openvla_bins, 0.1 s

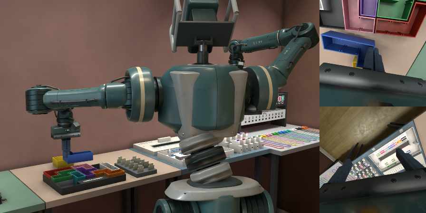R 335 -53 1701, 0 99 15, -97 3 -24, 110. L -388 198 1597, -1 99 15, -87 7 -49, 1. Base. Camera 516, 0 -99 -15

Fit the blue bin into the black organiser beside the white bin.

128 128 128 128 128 128 255 136 127 130 128 158 133 0 128 128 128
